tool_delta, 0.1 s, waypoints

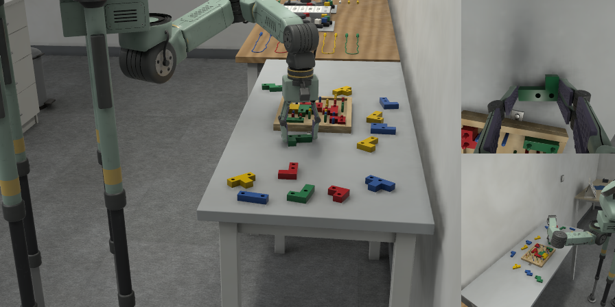R 161 636 1634, 0 100 0, -100 0 -5, 64. Base. Camera 662, -1 39 92, 100 2 0

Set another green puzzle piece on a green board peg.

R500500480500499500495 B501500501
